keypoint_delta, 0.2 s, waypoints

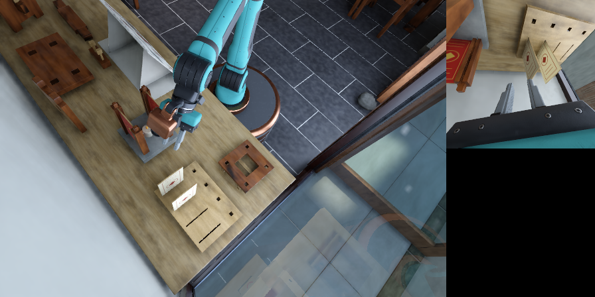R -73 682 320, -25 82 -52, 91 2 -42, 28. Camera 919, 11 90 41, 99 -12 0

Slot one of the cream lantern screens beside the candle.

R525512462480499525469499507
